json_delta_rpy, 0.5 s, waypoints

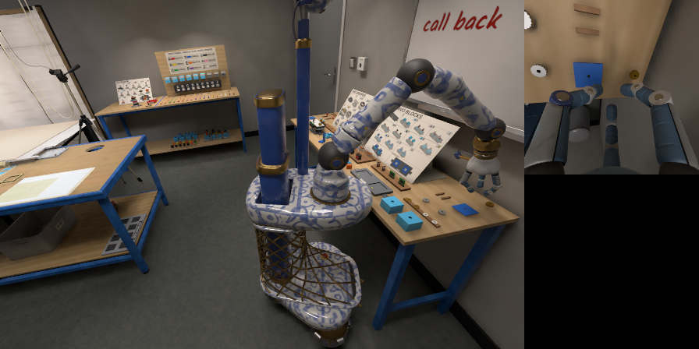R 610 80 822, 25 4 -97, 97 -2 25, 31, tips 0 -23 147, 21 12 146, -20 12 146. Base. Camera -1 -765 1392, -23 82 -53, 97 22 -9

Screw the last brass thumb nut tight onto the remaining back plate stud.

{"arm": {"position": {"x": 28.9, "y": 17.2, "z": -18.1}, "rotation": {"roll": -2.0, "pitch": -3.7, "yaw": 7.0}, "grip": 0.23, "thumb": {"thumb_x": 0.0, "thumb_y": -1.0, "thumb_z": 0.1}, "index": {"index_x": 0.1, "index_y": -0.1, "index_z": 0.1}, "middle": {"middle_x": -0.6, "middle_y": 0.4, "middle_z": 0.0}}, "base": {"forward": 0.1, "left": 0.2, "turn_left": 0.0}}
